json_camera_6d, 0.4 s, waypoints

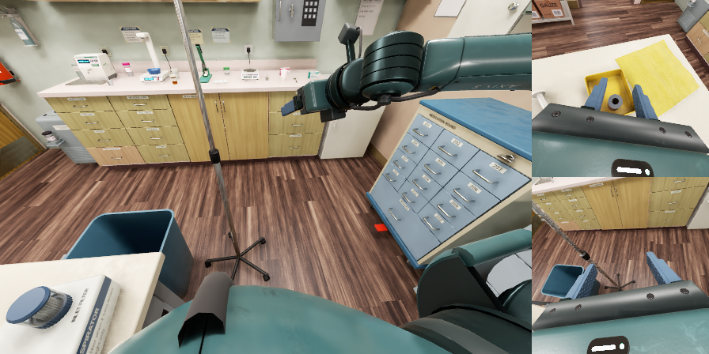R 90 -165 422, -32 -13 94, 93 -25 28, 88. L -920 398 164, -70 25 67, 43 -60 67, 45. Base. Camera 517, 0 -73 -68
{"right": {"position": [0.090, -0.165, 0.422], "rotation": [-0.195, -0.960, -0.200, 0.926, -0.248, 0.284], "gripper": 0.088}, "left": {"position": [-0.920, 0.398, 0.164], "rotation": [-0.565, -0.764, -0.311, 0.435, -0.597, 0.674], "gripper": 0.045}, "base": [0.000, 0.000, 0.000]}

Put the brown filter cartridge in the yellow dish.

{"right": {"position": [0.090, -0.165, 0.421], "rotation": [-0.195, -0.960, -0.199, 0.926, -0.248, 0.284], "gripper": 0.088}, "left": {"position": [-0.900, 0.338, 0.088], "rotation": [-0.579, -0.745, -0.330, 0.392, -0.610, 0.689], "gripper": 0.045}, "base": [0.000, 0.000, 0.000]}
